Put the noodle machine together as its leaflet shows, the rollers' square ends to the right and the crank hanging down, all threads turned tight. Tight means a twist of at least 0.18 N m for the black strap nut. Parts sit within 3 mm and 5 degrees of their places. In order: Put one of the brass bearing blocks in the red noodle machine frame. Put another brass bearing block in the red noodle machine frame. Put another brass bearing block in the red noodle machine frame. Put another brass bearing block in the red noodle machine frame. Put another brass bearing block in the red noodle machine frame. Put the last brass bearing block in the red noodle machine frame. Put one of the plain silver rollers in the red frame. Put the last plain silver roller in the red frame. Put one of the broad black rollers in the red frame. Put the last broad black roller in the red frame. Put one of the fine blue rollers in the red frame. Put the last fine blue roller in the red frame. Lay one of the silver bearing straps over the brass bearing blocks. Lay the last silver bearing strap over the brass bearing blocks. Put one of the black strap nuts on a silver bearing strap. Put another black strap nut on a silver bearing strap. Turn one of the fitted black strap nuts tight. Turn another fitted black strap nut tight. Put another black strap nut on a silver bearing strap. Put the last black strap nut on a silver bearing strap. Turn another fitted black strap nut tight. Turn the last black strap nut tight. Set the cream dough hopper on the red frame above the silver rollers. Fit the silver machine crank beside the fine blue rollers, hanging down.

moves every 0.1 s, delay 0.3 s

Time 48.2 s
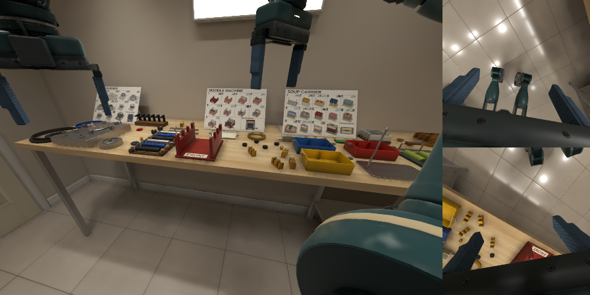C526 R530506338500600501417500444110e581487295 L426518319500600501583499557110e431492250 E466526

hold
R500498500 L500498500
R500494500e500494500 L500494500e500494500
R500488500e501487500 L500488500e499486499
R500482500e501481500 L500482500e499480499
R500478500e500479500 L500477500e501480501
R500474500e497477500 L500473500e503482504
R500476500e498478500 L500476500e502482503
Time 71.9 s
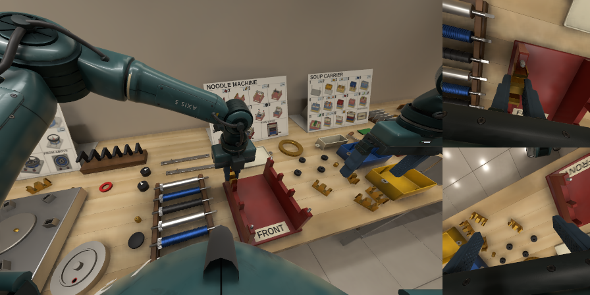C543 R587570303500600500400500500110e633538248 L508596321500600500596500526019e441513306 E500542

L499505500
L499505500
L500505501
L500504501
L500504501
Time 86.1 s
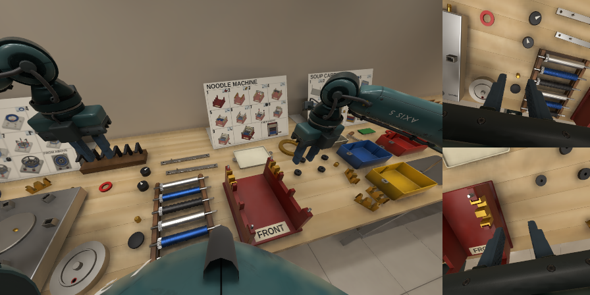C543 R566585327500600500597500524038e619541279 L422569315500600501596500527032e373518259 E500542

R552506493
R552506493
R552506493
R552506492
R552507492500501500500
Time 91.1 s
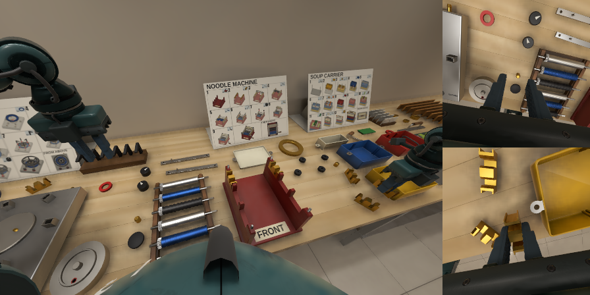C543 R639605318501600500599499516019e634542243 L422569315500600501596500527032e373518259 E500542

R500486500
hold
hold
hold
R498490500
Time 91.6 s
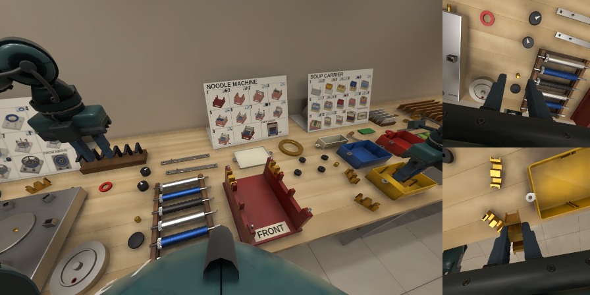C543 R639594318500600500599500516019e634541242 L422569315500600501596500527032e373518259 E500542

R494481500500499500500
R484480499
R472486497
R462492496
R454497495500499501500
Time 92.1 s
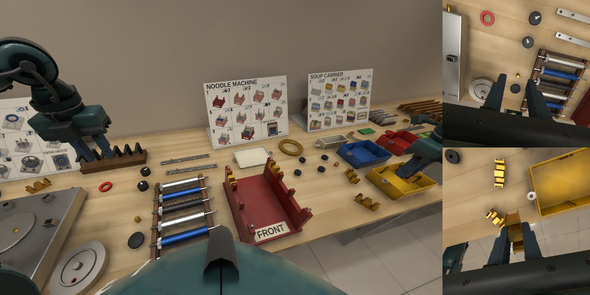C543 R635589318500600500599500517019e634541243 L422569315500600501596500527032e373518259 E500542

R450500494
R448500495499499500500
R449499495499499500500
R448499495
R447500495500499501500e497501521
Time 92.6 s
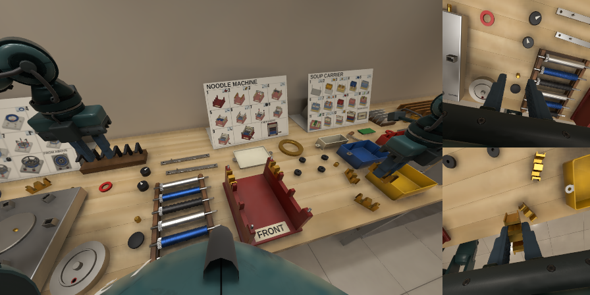C543 R611587315501600500598499518019e634541244 L422569315500600501596500527032e373518259 E500542

R448500495500498501500
R448499495
R448500494500499500500
R448500494500499500500
R449499495
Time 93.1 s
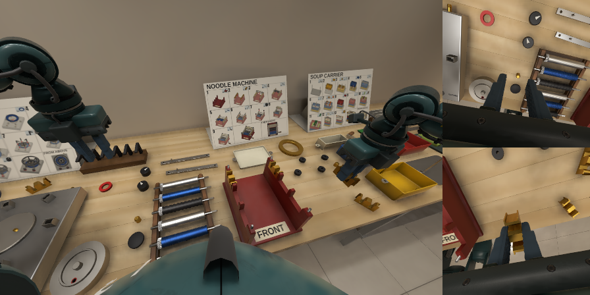C543 R582587313500600500598500520019e631543256 L422569315500600501596500527032e373518259 E500542

R448499495500499501500
R449499495500498500500e476501540
R449499495e470500542
R448499495e466501541
R448500495499499501500e461502539
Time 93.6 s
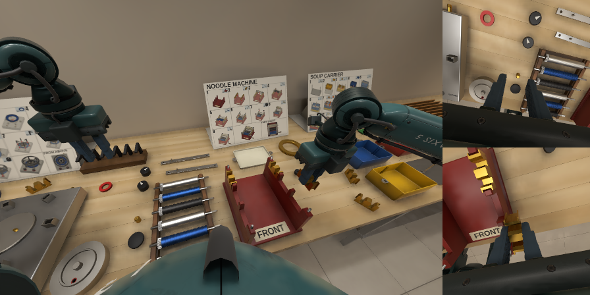C543 R554587310500600500597500522019e621545277 L422569315500600501596500527032e373518259 E500542

R449499496
R451500495500499501500
R454499495
R462499496500499500500
R472500497500499500500
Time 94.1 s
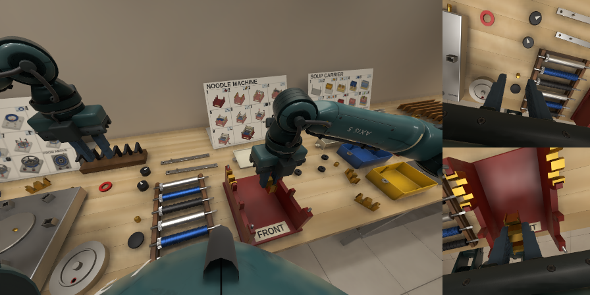C543 R529586307500600499597500524019e604545295 L422569315500600501596500527032e373518259 E500542

R482505498
R491508499
R497505500
hold
hold
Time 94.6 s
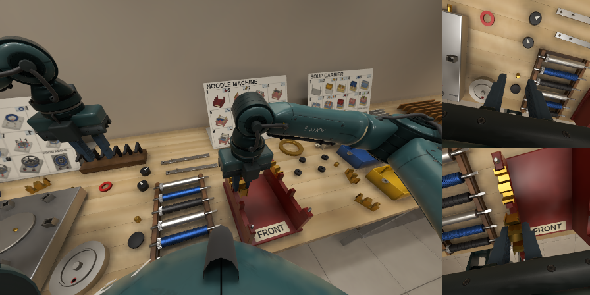C543 R513588306500600500597500525019e587546304 L422569315500600501596500527032e373518259 E500542

R500500500
R500502500
R500504500501500500500
R500505500
R499505500
R499505500
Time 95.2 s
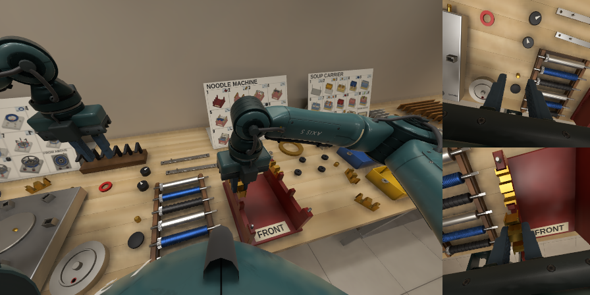C543 R512590306500600500597500525019e586547305 L422569315500600501596500527032e373518259 E500542

R500505500
R500505500
R500504500
R500504500
R500505500
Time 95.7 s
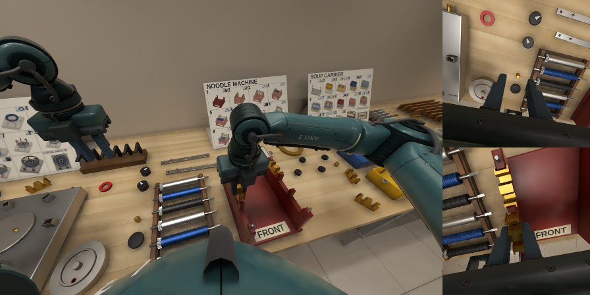C543 R512592306500600501597500525019e586548304 L422569315500600501596500527032e373518259 E500542

R500505500
R500505500
R500505500
R500505500
R500505500
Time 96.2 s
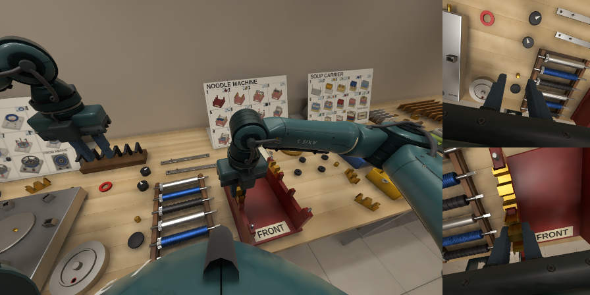C543 R512595306500600501597500525019e586550304 L422569315500600501596500527032e373518259 E500542

R500505500
R500504500
R500504500
R500505500
R500505500
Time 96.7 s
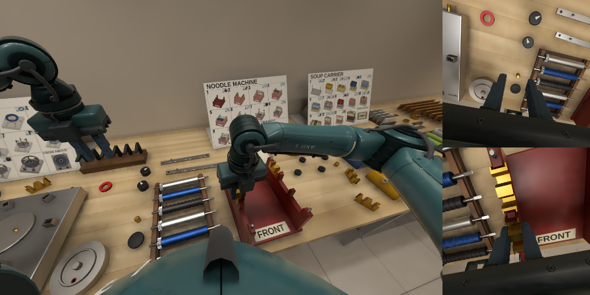C543 R512598306500600501597500525019e587552304 L422569315500600501596500527032e373518259 E500542

R500504500
R500504500
hold
hold
R500500500
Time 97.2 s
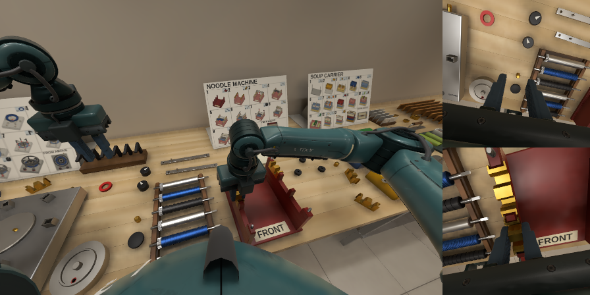C543 R512600306500600501597500525019e587553304 L422569315500600501596500527032e373518259 E500542

hold
hold
hold
R500500500500500500513
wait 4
R500493500
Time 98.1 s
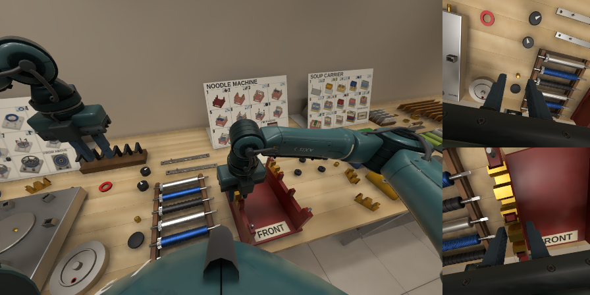C543 R512600306500600501597500525032e587553304 L422569315500600501596500527032e373518259 E500542

R500484500
R500473500
R500465500
R505468501500501500500e505478500
R513477503500502500506e513475496 Le500500500
R524489507500503500500e525483490
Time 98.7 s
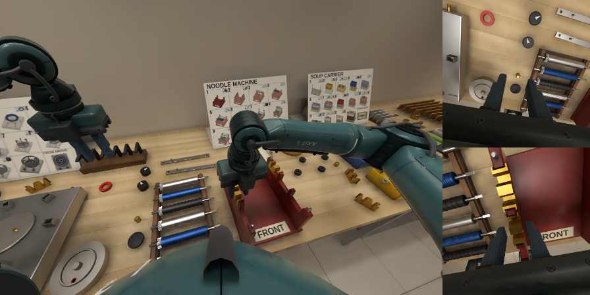C543 R512592306500600501597500525032e586547305 L422569315500600501596500527032e373518259 E500542

R535499509500504500500
R544503512500505500500
R549505513500506500500
R551505514499506500500
R552505514499506500500
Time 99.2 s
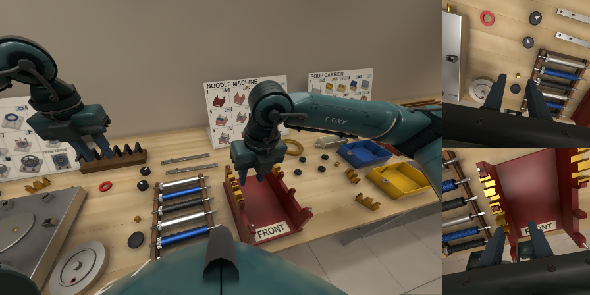C543 R522583308500600501598500521038e596540300 L422568315500600501596500527032e373518259 E500542

R552505514500507499500
R553506514500507499500
R552505514500506500500
R551505514500506500500
R551505514500506499500
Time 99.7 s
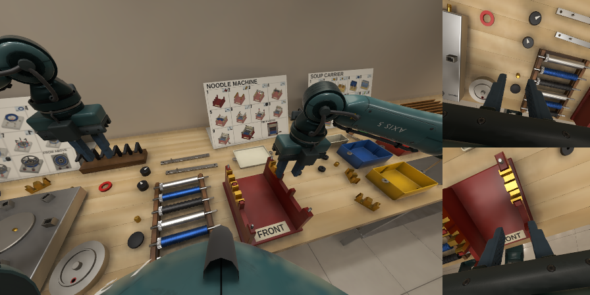C543 R550586316499600500600501509038e617543283 L422568315500600501596500527032e373518259 E500542

R552505515500507499500e513495476
R552505515500507500500
R552505514501506500500
R551505514501506499500
R552504514500507499500
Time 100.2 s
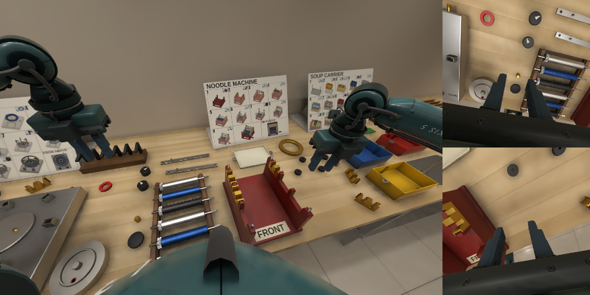C543 R581589324500600500600500495038e628542264 L422569315500600501596500527032e373518259 E500542

R552505514500506500500
R551505514500506500500
R549505514500506499500
R545505513500506499500
R536510511501505500500
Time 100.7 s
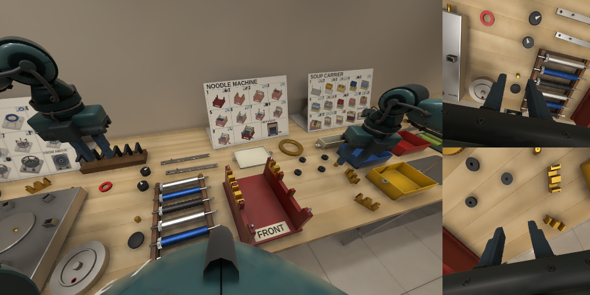C543 R607592331499600500599501485038e630543259 L422569315500600501596500527032e373518259 E500542

R527517508501503500500
R516519505500502499500
R506516503
R501509501
hold
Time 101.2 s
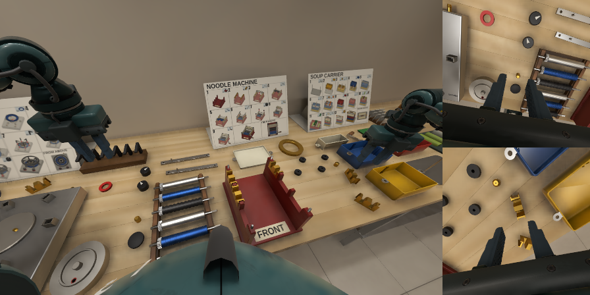C543 R630598337499600500597501475038e629545262 L422569315500600501596500527032e373518259 E500542

R500500500
hold
R500501500
R499507501500498500500
R498516502500495500500
R497524502500494500500
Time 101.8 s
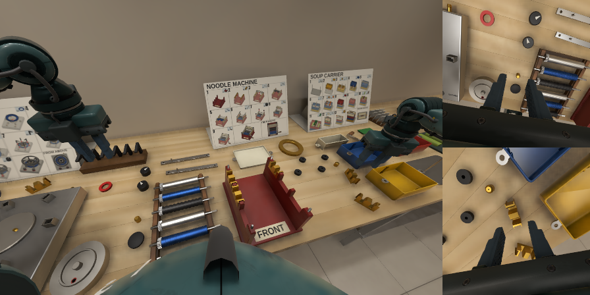C543 R631602337500600500597500475038e629545262 L422569315500600501596500527032e373518259 E500542

R498529502500495500500
R499529501501497500500
R499527500
R500521500
R500514500
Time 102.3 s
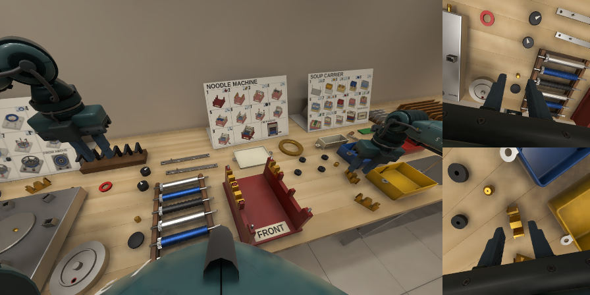C543 R630613338500600500598500482038e628548264 L422569315500600501596500527032e373518259 E500542

R500507500500500500500
hold
hold
R500500500500500500462
hold
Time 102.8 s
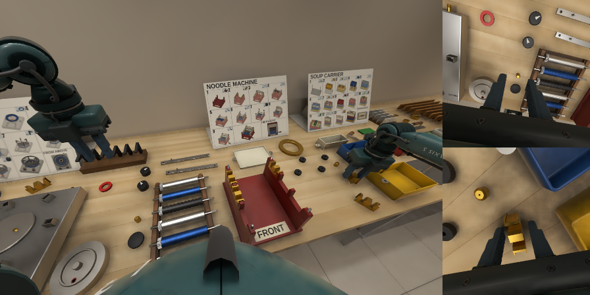C543 R630621338500600500599500483038e627551264 L422569315500600501596500527032e373518259 E500542

hold
hold
hold
hold
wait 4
R500499500
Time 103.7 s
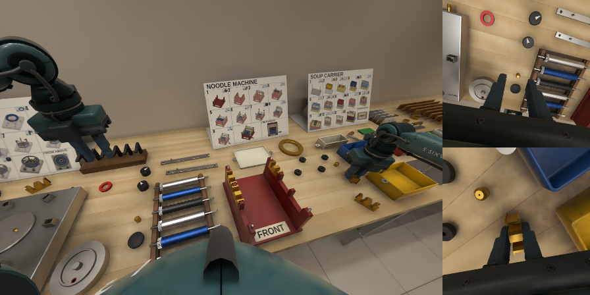C543 R630621338500600500599500483019e627551264 L422569315500600501596500527032e373518259 E500542

R500491500e501494500
R500481501
R500467500
R500455500
R500455500
R500462500
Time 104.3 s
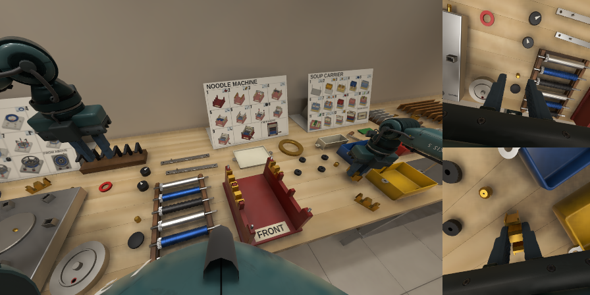C543 R630616338500600500599500483019e628549264 L422569315500600501596500527032e373518259 E500542

R500472500
R500481500
R500490500
hold
hold
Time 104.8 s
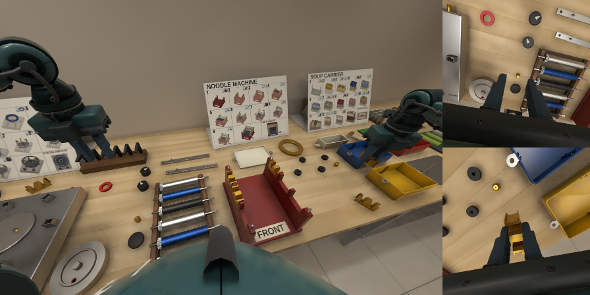C543 R630595338500600500599500483019e629544263 L422569315500600501596500527032e373518259 E500542

R497490499500499500500
R494481498
R484481495500498500500
R473487492500496500500
R463493489500494500500
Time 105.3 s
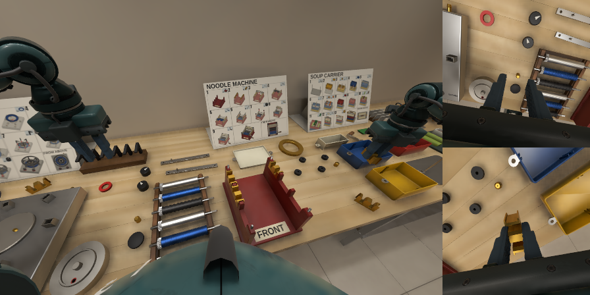C543 R629590338500600501599500484019e629542263 L422569315500600501596500527032e373518259 E500542

R455497487499493500500
R451499486499492500500
R449500486500492501500e500498502
R449500485500493501500e498498505
R449499485500493501500e496498510
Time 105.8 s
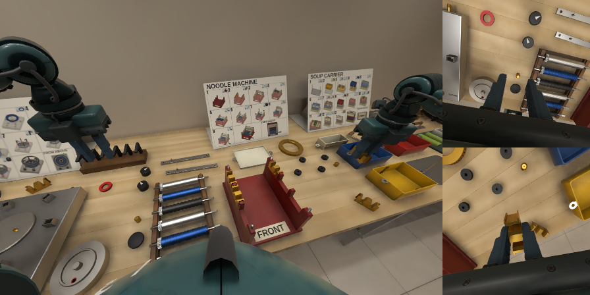C543 R611586333501600500600499493019e630542261 L422569315500600501596500527032e373518259 E500542

R448499485499492501500e494499514
R449500486499492500500e492500518
R449500485500492500500e490503520
R450500485500493500500e488502523
R451500486500493501500
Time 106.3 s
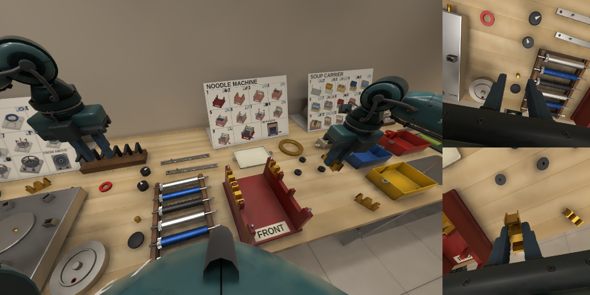C543 R580586324500600500600500509019e627541267 L422569315500600501596500527032e373518259 E500542

R455499488500493501500
R463499489499494500500
R472501491499496500500
R483505495500497501500
R491508497
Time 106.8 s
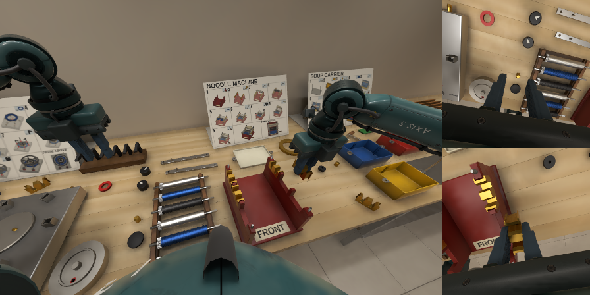C543 R557586318500600500598500521019e621542277 L422568315500600501596500527032e373518259 E500542

R497505499
R499501500
hold
hold
R501501500
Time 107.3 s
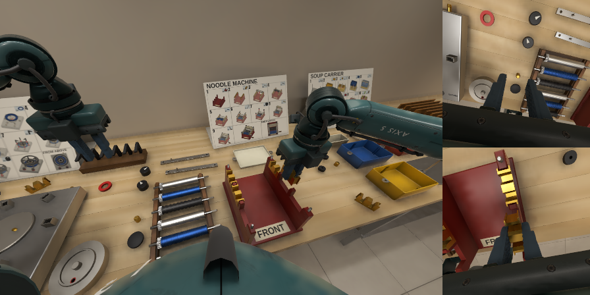C543 R550588316499600500597501525019e617543282 L422568315500600501596500527032e373518259 E500542

R501503500
R501505500501500499500
R500505501
R500505501
R500504500
R500504500
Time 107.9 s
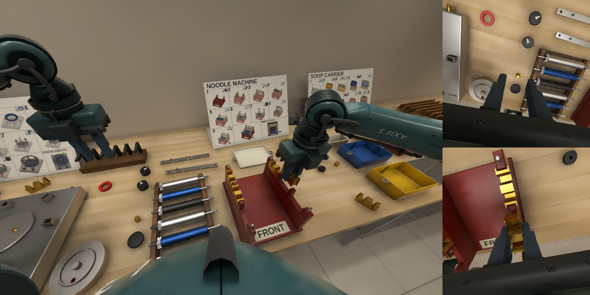C543 R550590316500600501597499525019e617544282 L422568315500600501596500527032e373518259 E500542

R500505500
R500505500
R500504500
R500504500
R500506500
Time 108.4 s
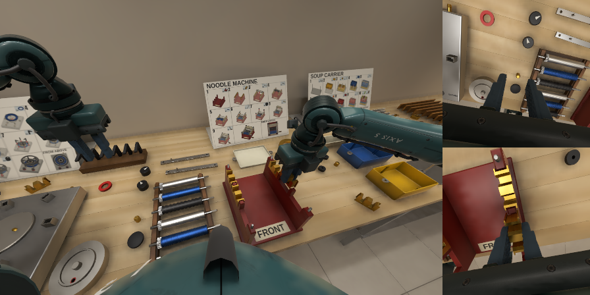C543 R550593316500600501597499525019e617545282 L422568315500600501596500527032e373518259 E500542

R500505500
R500505500
R500505501
R500504501
R500504500
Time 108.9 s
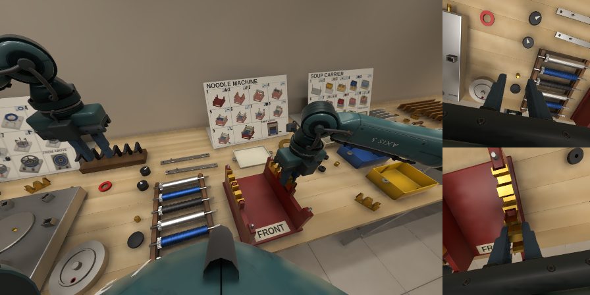C543 R550596316500600501597499525019e617546282 L422568315500600501596500527032e373518259 E500542

R500505500
R500505500
R500505501
R500504501
R500504501
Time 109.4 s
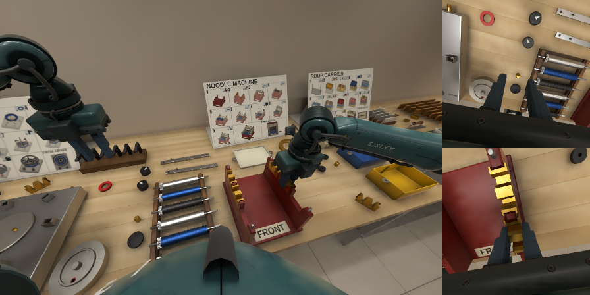C543 R550599316500600501597499525019e617547282 L422568315500600501596500527032e373518259 E500542

R500503500
hold
hold
R500500501
hold
hold
hold
R500500500
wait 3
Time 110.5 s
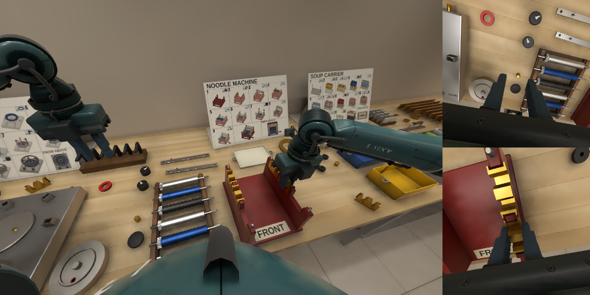C543 R550600316500600501597499525019e617548282 L422568315500600501596500527032e373518259 E500542

R500500500500500500513 L490503501500494500506
R500499500 L479506503500486500500
R499493500 L466509504500478500500
R499485500 L456511505500471500500
R500474500 L451513505500468500500
R501465500 L451514505500467500500
R504465500 L451514505500467501500
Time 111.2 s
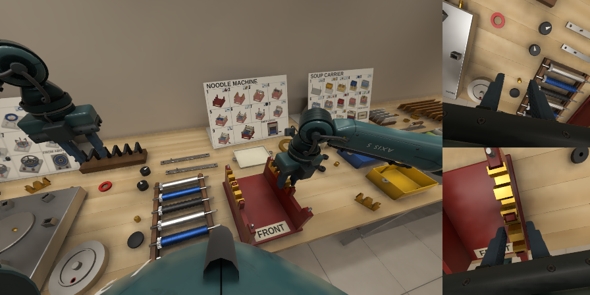C543 R550599316500600501597499525032e617547282 L414570316500600501589500545038e371522256 E500542

R510471500 L451513506500467501500
R520477500 L450513506500467501500
R529481500 L451513506501467501500
R537481500 L451513505501467501500
R540480500 L451513506500467500500
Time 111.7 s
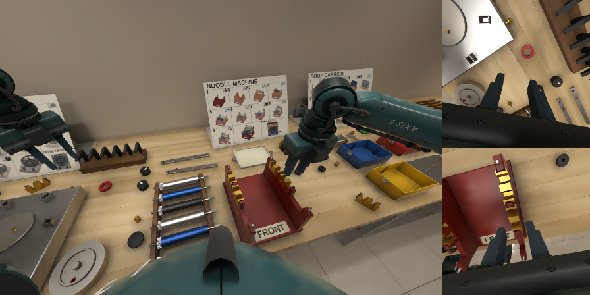C543 R552582316500600501597499525032e618541281 L387578319500600500546500589038e367531248 E500542

R536481499499500500500 L450513506500467500500
R529485500 L451513506500468501500
R521490500 L451513507501467501500
R513494500 L452513507501468501500
R506497500 L456512506500471501500
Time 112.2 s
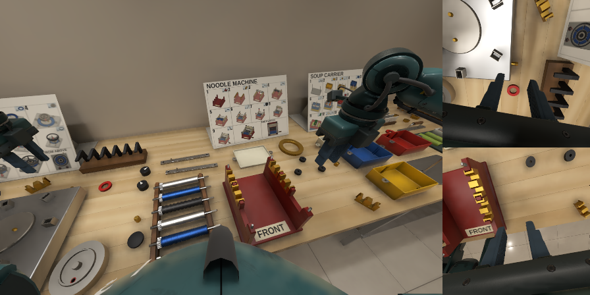C543 R571572316500600501597500525032e626538269 L360585322501600499485501599038e367533248 E500542

L462513506500474501500
L471517505501480501500
L480521504501487501500
L490519503500493501500
L497514502
